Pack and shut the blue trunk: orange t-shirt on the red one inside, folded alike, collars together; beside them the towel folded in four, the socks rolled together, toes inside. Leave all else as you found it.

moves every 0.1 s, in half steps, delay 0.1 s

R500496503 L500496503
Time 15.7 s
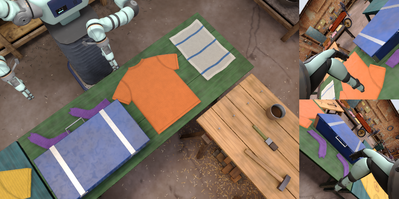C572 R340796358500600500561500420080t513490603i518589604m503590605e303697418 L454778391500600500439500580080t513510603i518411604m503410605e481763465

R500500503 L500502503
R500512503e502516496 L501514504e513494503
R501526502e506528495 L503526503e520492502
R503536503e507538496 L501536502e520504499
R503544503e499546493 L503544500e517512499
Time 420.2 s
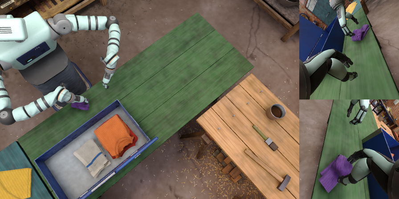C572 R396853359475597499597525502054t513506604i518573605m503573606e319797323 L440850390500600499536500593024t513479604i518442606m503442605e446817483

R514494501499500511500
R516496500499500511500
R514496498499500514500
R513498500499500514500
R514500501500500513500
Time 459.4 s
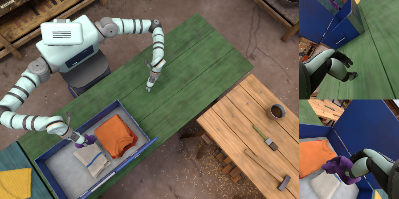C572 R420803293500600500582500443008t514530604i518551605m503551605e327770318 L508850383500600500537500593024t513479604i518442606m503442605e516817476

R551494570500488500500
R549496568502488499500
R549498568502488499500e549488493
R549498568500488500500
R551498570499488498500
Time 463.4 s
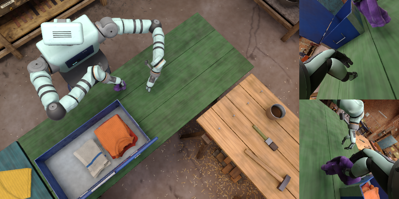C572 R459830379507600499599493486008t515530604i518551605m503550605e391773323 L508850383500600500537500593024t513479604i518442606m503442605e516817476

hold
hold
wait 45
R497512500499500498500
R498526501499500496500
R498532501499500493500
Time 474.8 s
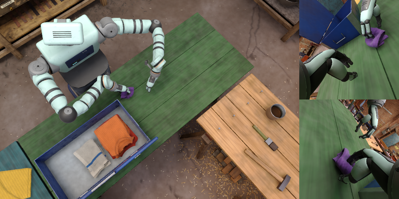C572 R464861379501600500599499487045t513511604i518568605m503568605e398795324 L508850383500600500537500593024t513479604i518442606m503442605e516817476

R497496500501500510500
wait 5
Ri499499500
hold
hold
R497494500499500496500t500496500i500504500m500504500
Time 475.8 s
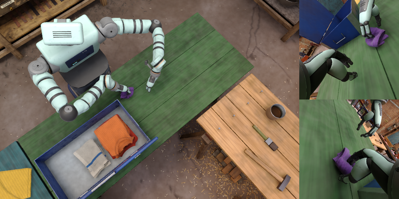C572 R464860379494600501599506486044t513511604i517567605m503568605e399792325 L508850383500600500537500593024t513479604i518442606m503442605e516817476

R497490500499500490500t500491500i500511499m500510500
R496488501498500486500t500485500i500518499m501515500
R494488500497500484500t500483499i501519498m501517500
R496488501497500484500t500486498i501512499m500513500
R496488501499500483500m500508500
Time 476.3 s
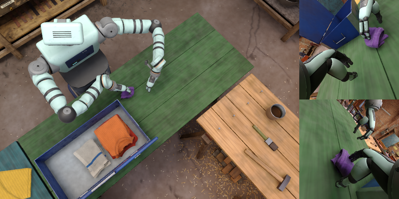C572 R464858378506600499599494487078t513494604i518587604m504584605e397793324 L508850383500600500537500593024t513479604i518442606m503442605e516817476

R496488501497500481500t500497499
R496488501497500481500
R496490501497500481500
R497492500499500483500
R502492499500500497500
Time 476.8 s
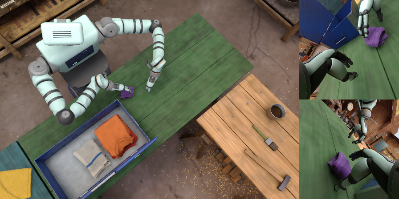C572 R464856378523597497596477487080t513490603i518589604m503590605e394798322 L508850383500600500537500593024t513479604i518442606m503442605e516817476

R506492498502500512500
R512494498501500517500
R516494497501500517500e522464513
R517494499501500517500
R517494499503500516500
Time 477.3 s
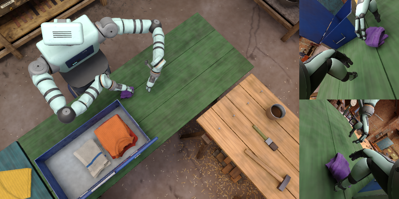C572 R467855378512599498598488487080t513490603i518589604m503590605e396793323 L508850383500600500537500593024t513479604i518442606m503442605e516817476

R516494497503500513500
R513496497502500512500
R507496499
hold
hold
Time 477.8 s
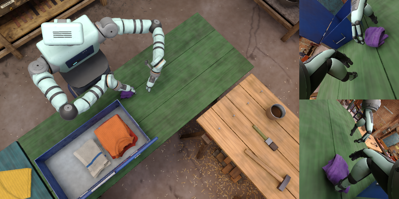C572 R471855377501600500599498486080t513490603i518589604m503590605e400789326 L508850383500600500537500593024t513479604i518442606m503442605e516817476

R497496500
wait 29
R498504501
R498510501
R497512503
R497514503
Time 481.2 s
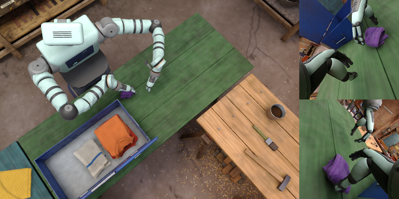C572 R471856377502600500599498486080t513490603i518589604m503590605e401790326 L508850383500600500537500593024t513479604i518442606m503442605e516817476

R497516503501500502500
R497518503
R498518501
R498516501
R498512501
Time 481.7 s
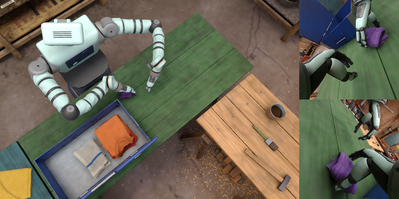C572 R471861378501600500599499486080t513490603i518589604m503590605e401794327 L508850383500600500537500593024t513479604i518442606m503442605e516817476

R498510501
hold
hold
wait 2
R496498501t500507501i500494501m500498500
Rt500513501i500488501m500492500
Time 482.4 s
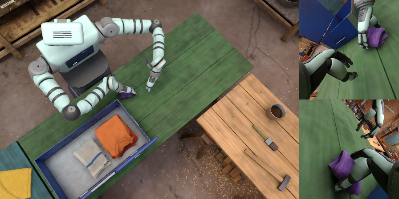C572 R471864378501600500599499486080t513490603i518589604m503590605e402796327 L508850383500600500537500593024t513479604i518442606m503442605e516817476

Rt500517501i500485501m500488500
Rt500515500i500487500m500488500
Rt500513500i500488500m500488500
Rt500507500i500495500m500488500
Rt500505500i500495500m500489500
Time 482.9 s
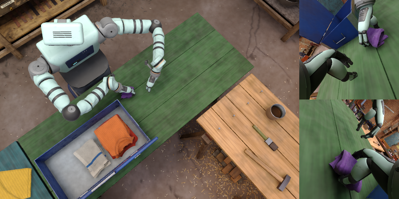C572 R471864378501600500599499486052t513509604i518571605m504576605e401796327 L508850383500600500537500593024t513479604i518442606m503442605e516817476

Ri500496500m500495500
Rt500501500i500499500m500501500
Rt500505500i500497500m500500499
Rt500506500i500497500m500499500
hold
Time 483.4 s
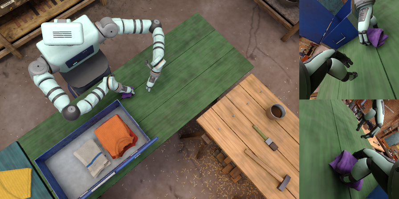C572 R471864378501600500599499486040t513514604i518566605m504568605e401796327 L508850383500600500537500593024t513479604i518442606m503442605e516817476

Rt500504499i500497499m500497500
Rt500503500i500497500
Rt500501500i500498500
hold
Rm500499500
hold
R497496500
hold
R498496501
Rt500499500
hold
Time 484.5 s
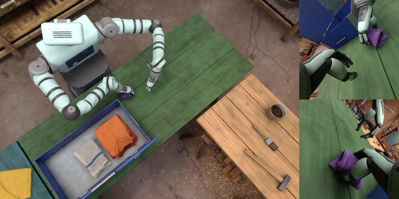C572 R471864378501600500599499486031t513519604i518562605m504564605e401796327 L508850383500600500537500593024t513479604i518442606m503442605e516817476

R497496500499500498500
hold
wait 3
Rt500504500i500498500m500498500
Rt501506499i500497499
Rt501506499i500497499m500498500
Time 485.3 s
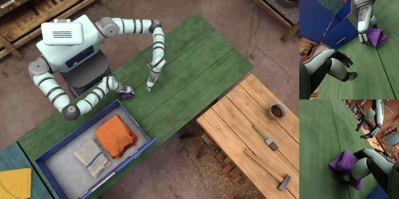C572 R471864378501600500599499486030t513519604i518561605m504563605e401796327 L508850383500600500537500593024t513479604i518442606m503442605e516817476

Rt500505499i500497500m500498500
Rm500498500
Rt500503500i500498500m500498500
R496494501t500503500i500497500m500498500
R496486501m500498500
R496478501t500503500i500497500m500498500
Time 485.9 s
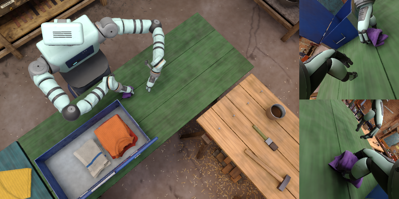C572 R471863378501600500599499486021t513525603i518557605m504560605e401796327 L508850383500600500537500593024t513479604i518442606m503442605e516817476

R493472501t500501500m500498500
R493470501i500499500
R493466501t500499500
R493466501e497470500
R493468501
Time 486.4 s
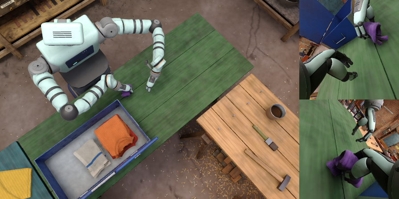C572 R470856378501600500599498486019t513525604i518556605m504558605e400791326 L508850383500600500537500593024t513479604i518442606m503442605e516817476

R494470502t500499500i500501500
R494474502
R494480500
hold
hold
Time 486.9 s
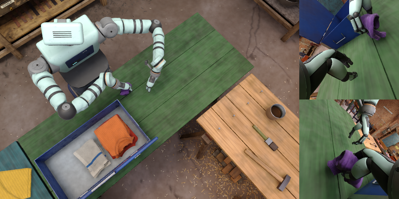C572 R469850378501600500599499486021t513524604i518557605m504558605e400785326 L508850383500600500537500593024t513479604i518442606m503442605e516817476

hold
hold
R488478507
R478460511
R475452511t500499500
R476450509
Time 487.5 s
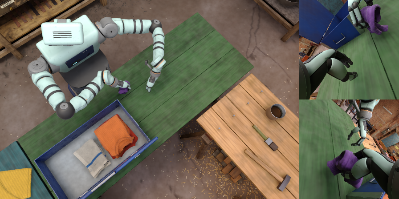C572 R466844380502600500599498487021t513524604i518557605m504558605e399781326 L508850383500600500537500593024t513479604i518442606m503442605e516817476

R478450505
R479450500
R481450495
R484448493
R486446486501502502500
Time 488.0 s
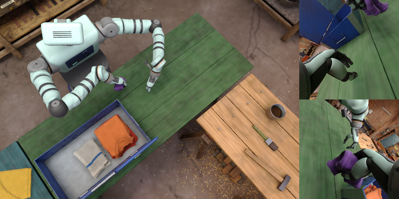C572 R461831380502600500599498487022t513523604i518557605m504558605e394771325 L508850383500600500537500593024t513479604i518442606m503442605e516817476

R489444481501504502500
R496442470500506500500
R501440457498508501500
R506440448500508503500
R508444444500508500500
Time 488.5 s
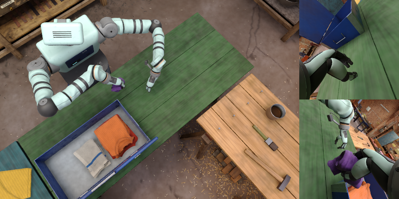C572 R461816371500600500598500481022t513523604i518557605m504558605e385761324 L508850383500600500537500593024t513479604i518442606m503442605e516817476

R507450440500508500500
R503458438500508500500
R495472441500508500500
R487484443498508501500
R478488443498510501500
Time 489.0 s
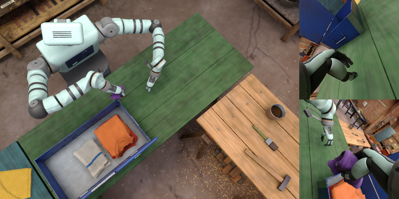C572 R461806354500600500597500474022t513523604i518557605m504558605e376759321 L508850383500600500537500593024t513479604i518442606m503442605e516817476

R471490441500510500500
R466492437500510500500
R459494433499512498500
R455494431499512498500
R451494429498510501500
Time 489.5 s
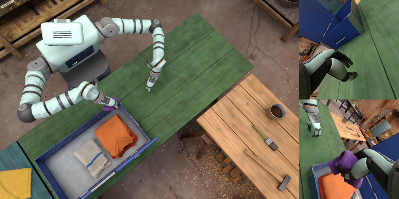C572 R453804337500600500593500464022t513523604i518557605m504558605e363761317 L508850383500600500537500593024t513479604i518442606m503442605e516817476

R447492427498510501500
R447494427500512500500
R444494427500512500500
R442494428500512500500
R444496430498510501500
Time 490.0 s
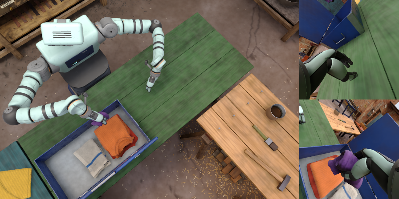C572 R438803316500600500589500455022t513523604i518557605m504558605e345765316 L508850383500600500537500593024t513479604i518442606m503442605e516817476

R445498431498510501500
R446496433500512500500
R446498436500512500500
R443500435498512501500e464506510
R443502435498512501500e466506510
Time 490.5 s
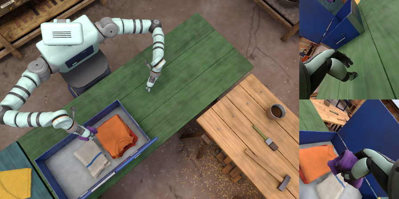C572 R423803297500600500584500446022t513523604i518557605m504558605e331768317 L508850383500600500537500593024t513479604i518442606m503442605e516817476

R440502435500514500500e469506510
R440506435500514500500
R443508438498512501500
R446508441498512501500
R448510444500512500500
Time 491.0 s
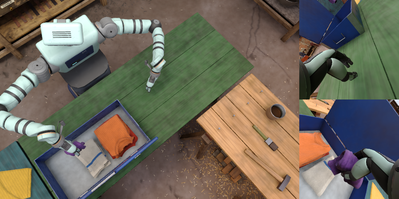C572 R408806279499600500577501436022t513523604i518557605m504558605e322770321 L508850383500600500537500593024t513479604i518442606m503442605e516817476

R451510447500510500500
R455512452498510501500
R460514455497512500500
R462516458499510498500
R465522461500508500500
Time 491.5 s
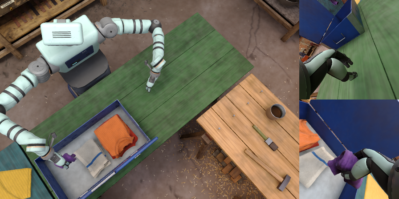C572 R395810264500600500570500428022t513523604i518557605m504558605e318772322 L508850383500600500537500593024t513479604i518442606m503442605e516817476

R470534465498508501500
R472544466498508501500
R476552471500508500500
R479556475500506500500
R485556482498506501500
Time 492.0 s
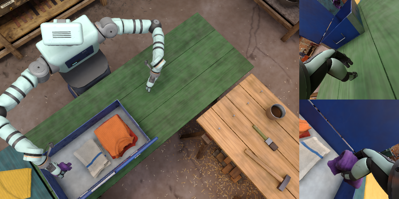C572 R388822254500600501564501423022t513523604i518557605m504558605e317776321 L508850383500600500537500593024t513479604i518442606m503442605e516817476

R490552488497506500500e508510494
R495548494
R497546500
R498546501500500500500
R500544500
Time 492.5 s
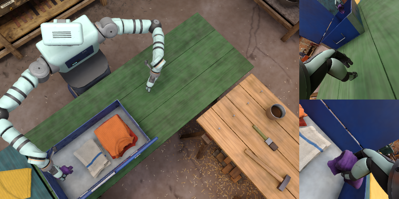C572 R385837251500600500562500422022t513523604i518557605m504558605e318779320 L508850383500600500537500593024t513479604i518442606m503442605e516817476

R497544500
R498540501
R500522503
hold
hold
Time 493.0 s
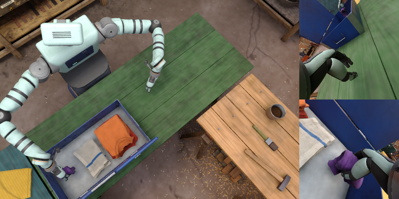C572 R385848251500600500562500422022t513523604i518557605m504558605e319783318 L508850383500600500537500593024t513479604i518442606m503442605e516817476

hold
hold
hold
R501494502
hold
R500496503
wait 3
R498502501
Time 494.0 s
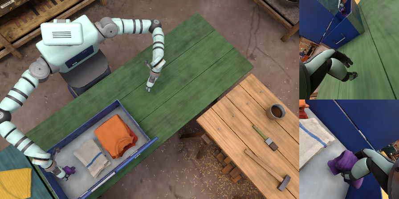C572 R386847251500600500562500422022t513523604i518557605m504558605e319783318 L508850383500600500537500593024t513479604i518442606m503442605e516817476

R498508501
R498510501
R498510501
R498512501
R498514501
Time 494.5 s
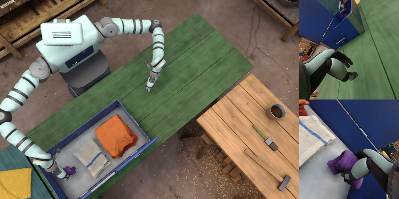C572 R385850251500600500562500422022t513523604i518557605m504558605e320784318 L508850383500600500537500593024t513479604i518442606m503442605e516817476

R498514501
R500514500
R502514499
R502514499
R504514499
